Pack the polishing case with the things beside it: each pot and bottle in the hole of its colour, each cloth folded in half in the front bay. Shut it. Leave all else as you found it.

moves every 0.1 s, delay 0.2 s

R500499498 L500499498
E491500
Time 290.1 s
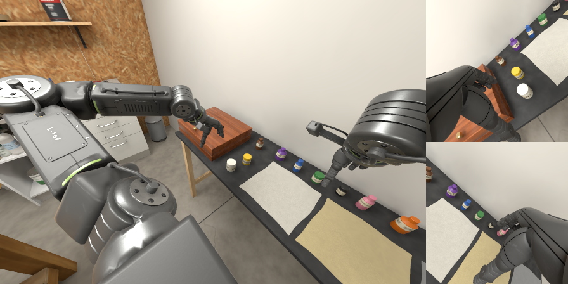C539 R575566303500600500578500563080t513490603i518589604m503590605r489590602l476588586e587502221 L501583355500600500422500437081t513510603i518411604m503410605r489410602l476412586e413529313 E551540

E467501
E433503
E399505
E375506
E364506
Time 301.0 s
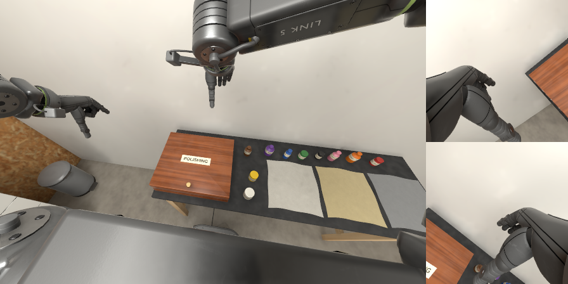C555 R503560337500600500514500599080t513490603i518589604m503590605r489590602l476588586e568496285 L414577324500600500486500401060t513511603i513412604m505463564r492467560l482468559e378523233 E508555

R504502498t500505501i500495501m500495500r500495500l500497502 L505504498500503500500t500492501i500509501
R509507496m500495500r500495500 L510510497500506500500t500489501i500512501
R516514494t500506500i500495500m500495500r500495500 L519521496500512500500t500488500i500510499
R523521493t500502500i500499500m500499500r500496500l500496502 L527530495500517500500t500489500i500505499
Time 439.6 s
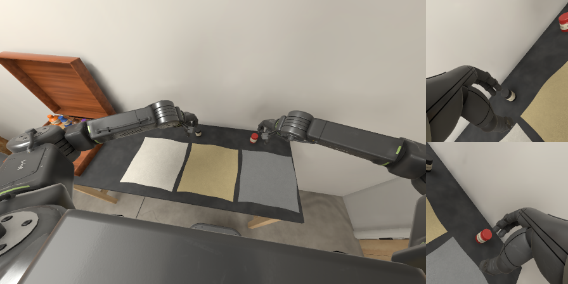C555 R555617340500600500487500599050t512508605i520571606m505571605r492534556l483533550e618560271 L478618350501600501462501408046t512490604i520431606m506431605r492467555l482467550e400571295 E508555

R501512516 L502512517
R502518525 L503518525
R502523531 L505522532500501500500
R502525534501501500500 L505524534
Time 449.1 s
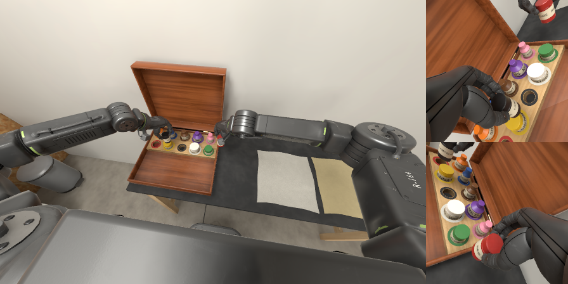C555 R511619339500600500450500587027t514517605i520557605m506556605r491536547l482535543e593565292 L451618343500600500438500421023t511480604i520444606m505445606r491464547l482465542e382559275 E508555

B499552500
B500549500
B500545500
B500541500
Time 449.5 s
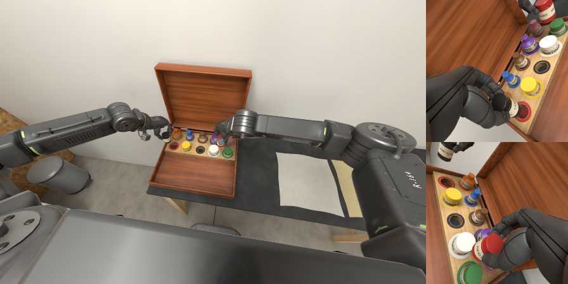C555 R511619339500600500450500587027t514517605i520557605m506556605r491536547l482535543e593565292 L451618343500600500438500421023t512480604i520445606m505445605r491464547l482465542e382559275 E508555

B500537500
B500533500
B500528500
B500524500
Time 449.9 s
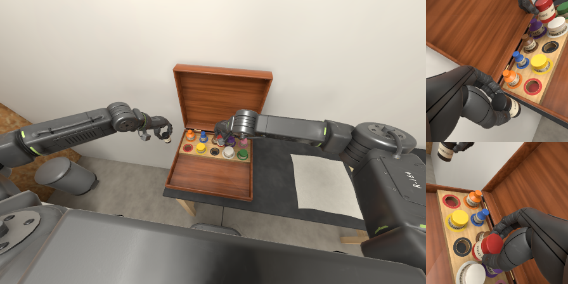C555 R511619339500600500450500587027t514517605i520557605m506556605r491536547l482535543e594565292 L451618343500600500438500421023t512480605i520445606m505445605r491464547l482465542e383559275 E508555

B500519500
B500514500
B500509500
B500505500
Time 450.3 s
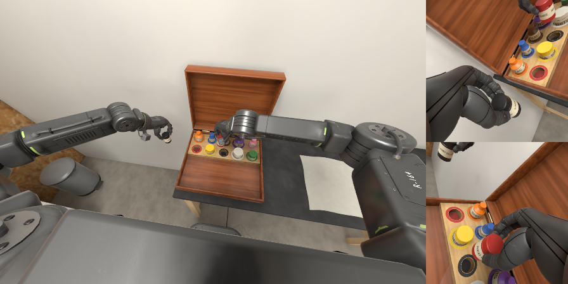C555 R511619339500600500450500587027t514517605i520557605m506556605r491536547l482535543e594565292 L451618343500600500438500421023t512480605i520445606m505445605r491464547l482465542e383559275 E508555

hold
hold
hold
hold
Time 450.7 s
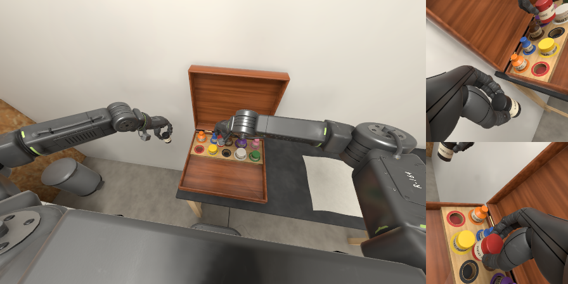C555 R511619339500600500450500587027t514517605i520557605m506556605r491536547l482535543e593565292 L451618343500600500438500421023t512480605i520445606m505445605r491464547l482465542e382559275 E508555

R495499500
R488500501500499500500
R475500504500498500500
R463501506500497500500
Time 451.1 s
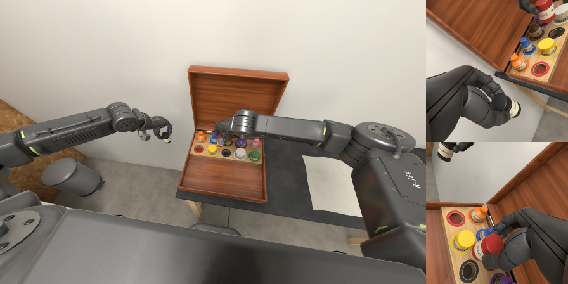C555 R510619340500600500450500587027t514517605i520557605m506556605r491536547l482535543e593565292 L450618343500600500438500421023t512480605i520445606m505445605r491464547l482465542e382559275 E508555

R453501508500497500500
R449502508501496500500
R450507508
R455514507501497500500
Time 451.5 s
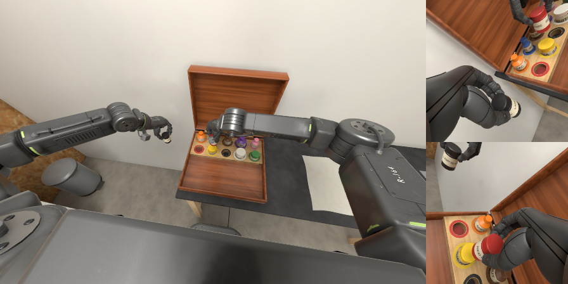C555 R501620341500600499448501585027t514517605i520557605m506556605r491536547l482535543e584566297 L450618343500600500438500421023t512480605i520445606m505445605r491464547l482465542e382559275 E508555

R468525505
R482533502501498501500
R493535500 Lt501481495i499511497m500507497
R499531499
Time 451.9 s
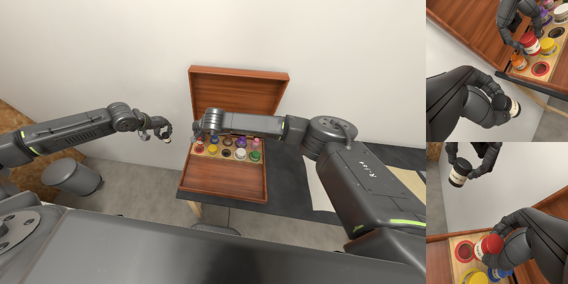C555 R487624344501600499445501584027t514517605i520557605m506556605r491536547l482535543e570568300 L451618343500600500438500421023t512480605i520445606m505445605r491464547l482465542e382559275 E508555

R500523498
R500515499
R501509499
R501504499
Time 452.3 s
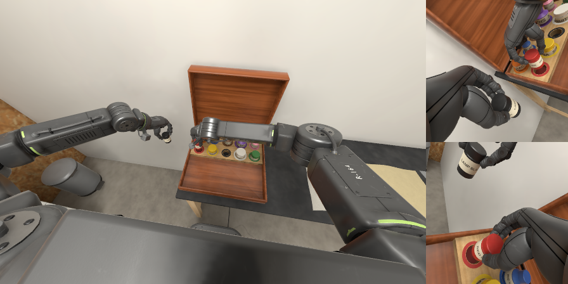C555 R484634345500600500444500583027t514517605i520557605m506556605r491536547l482535543e567574299 L451618343500600500438500421023t511480604i520445606m505445605r491464547l482465542e382559275 E508555

Lt504481494
hold
hold
hold
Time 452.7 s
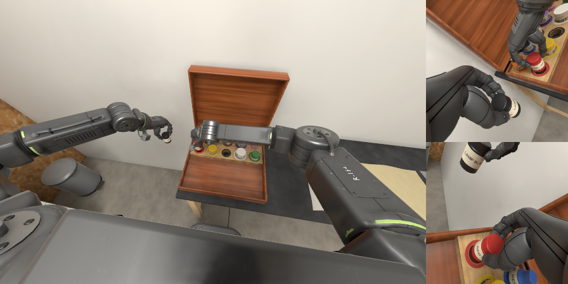C555 R484636345500600500444500583027t514517605i520557605m506556605r491536547l482535543e567575299 L451618343500600500438500421023t511480604i520445606m506445605r491464547l482465542e382559275 E508555

hold
hold
R502499498
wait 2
R501499499
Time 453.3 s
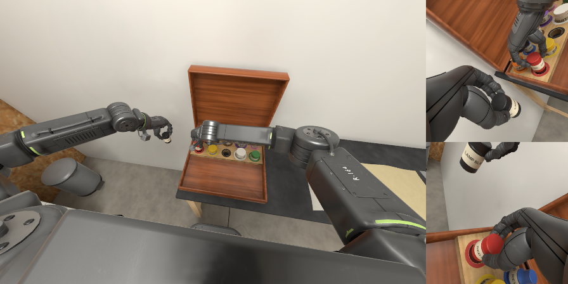C555 R484636345500600500444500583027t514517605i520557605m506556605r491536547l482535543e567575299 L451618343500600500438500421023t512480604i520444606m506445605r491464547l482465542e382559275 E508555

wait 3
Lt502482495i498512496
R501499499
R501500499
R501501499
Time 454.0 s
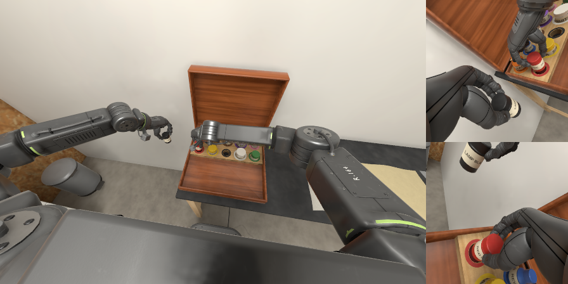C555 R485636345500600500444500583027t514517605i520557605m506556605r491536547l482535543e567575299 L451618343500600500438500421023t512480604i520444606m506445605r491464547l482465542e382559275 E508555

R501503499
R501504499
R501504499
R501503499
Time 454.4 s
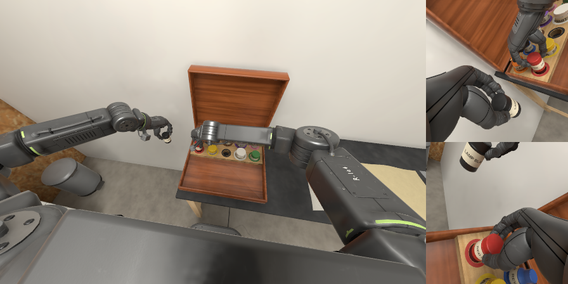C555 R485637345500600500444500583027t514517605i520557605m506556605r491536547l482535543e567575298 L451618343500600500438500421023t512480604i520445606m506445605r491464547l482465542e382559275 E508555

R501503498
R501503498
R501503498
R501504499
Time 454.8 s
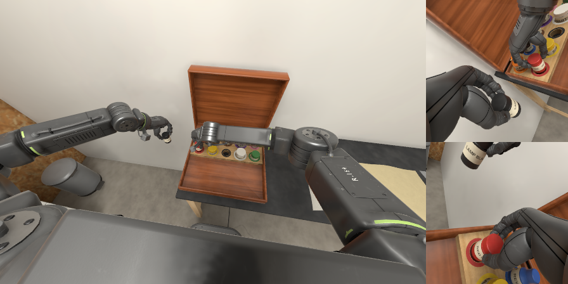C555 R485638345500600500444500583027t514517605i520557605m506556605r491536547l482535543e567576298 L451618343500600500438500421023t512480604i520445606m506445605r491464547l482465542e382559275 E508555

R501504499
R501505499
R501505499
R501506499 Lt504481495
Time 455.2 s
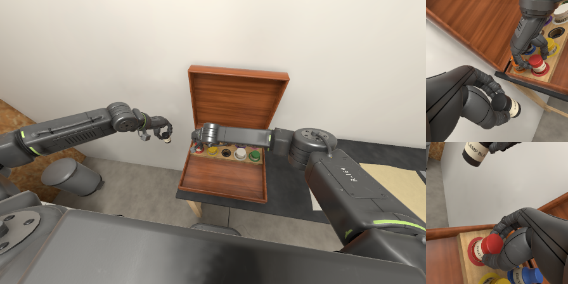C555 R485639345500600500444500583027t514517605i520557605m506556605r491536547l482535543e566577298 L451618343500600500438500421023t512480604i520445606m506445605r491464547l482465542e382559275 E508555

R501505499
R501504499
R501503498
R500503498
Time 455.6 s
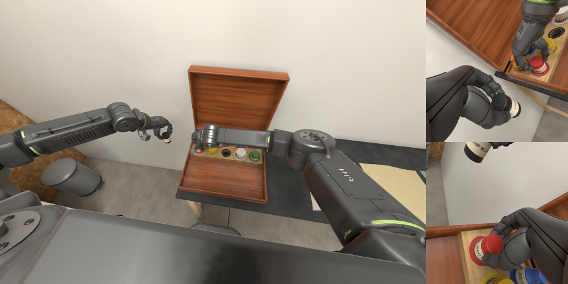C555 R485641345500600500444500583027t513517605i520557605m506556605r491536547l482535543e566577298 L451618343500600500438500421023t513480604i520445606m506445605r491464547l482465542e382559275 E508555

R500503498
hold
R501502499
hold
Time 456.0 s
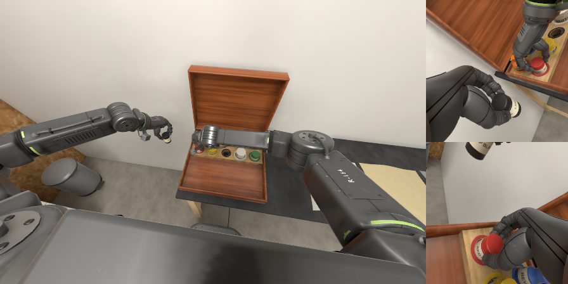C555 R485643345500600500445500583027t513517605i520557605m506556605r491536547l482535543e565578297 L451618343500600500438500421023t513481604i520445606m506445605r491464547l482465542e382559275 E508555

R501501499
R501501499 Lt501481495
hold
hold
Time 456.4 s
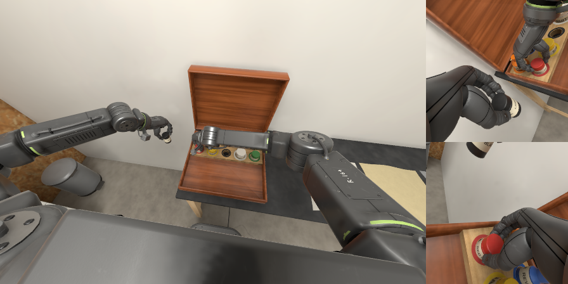C555 R485643345500600500444500583027t513517605i520557605m506556605r491536547l482535543e565578297 L451618343500600500438500421023t513481604i520445606m506445605r491464547l482465542e382559275 E508555

hold
Rt500515497i499492498m499492497
Rt500505499i499497499m500497499
Rt500499500i500501500m500501500
Rt500499500i500502500
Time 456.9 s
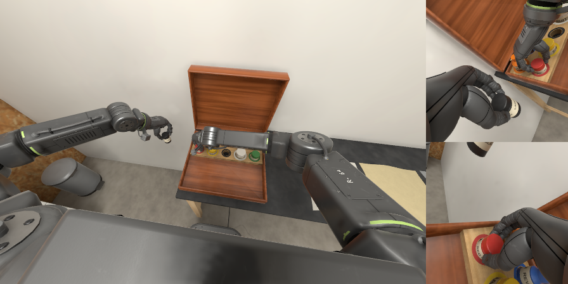C555 R485644345500600500444500583027t513517605i521557605m505557605r491536547l482535543e565579297 L451618343500600500438500421023t512481604i520445606m506445605r491464547l482465542e382559275 E508555

Rt500499500i500502500m500502500
Rt500498500i500502500m500503500
Rt500495500i500506500m500508500r500499501l500499501
Rt500494500i500509500m500509500r500498503
Rt500497500r500499505l500498504
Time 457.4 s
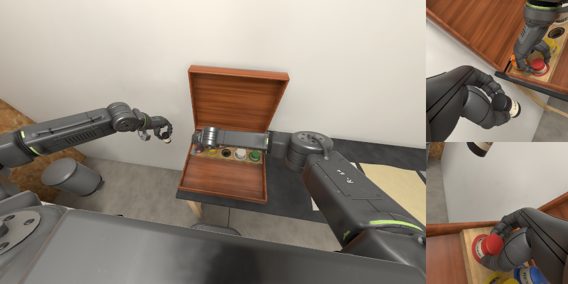C555 R485644345500600500444500583032t513514605i520560605m506559605r491536547l482535543e565579297 L451618343500600500438500421023t512481604i520445606m506445605r491464547l482465542e382559275 E508555

hold
Rr500500502 Lt504481495
Rr500500502l501500501
Rt499500500l501500501
